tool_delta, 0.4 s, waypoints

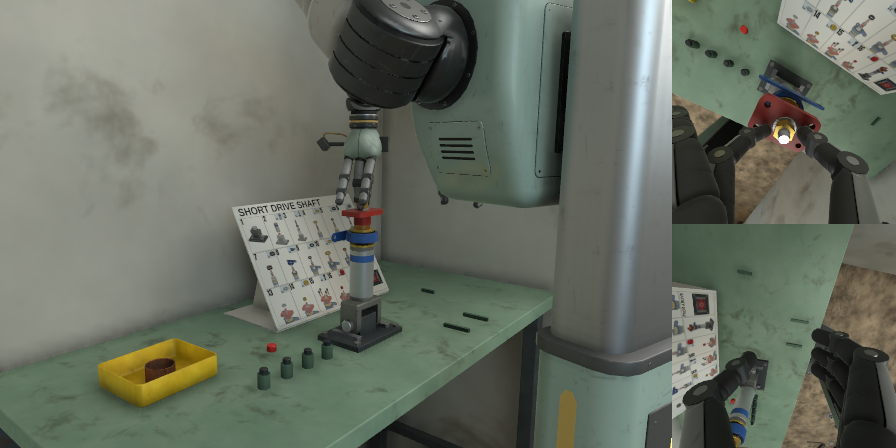R 302 144 1264, 0 100 0, 90 0 -43, 63, tips 0 -41 144, 23 40 146, 0 40 146, -23 39 147. L 56 128 1095, 0 100 -1, 27 1 96, 29, tips 0 24 145, 23 -101 130, 0 -22 147, -23 -102 130. Base. Camera 423, 0 16 99, 100 0 0

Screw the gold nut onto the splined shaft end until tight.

R500500500500500500501t500500500i500500500m500500500r500500500 L500500500500500500477t500492500i500499499m500507500r500500500
